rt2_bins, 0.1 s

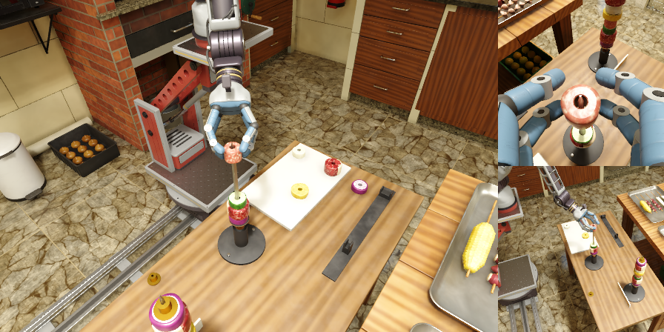R 672 -463 364, 55 -62 -56, -75 -66 0, 29, tips 19 -23 147, 18 22 147, -18 24 147, -18 -24 147. Base. Camera 1068 -861 826, -49 55 -68, 77 63 -4

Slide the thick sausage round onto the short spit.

0 128 128 128 128 128 128 196 128 128 128 128 128 128 128 128 127 128 128 128 128 128 128
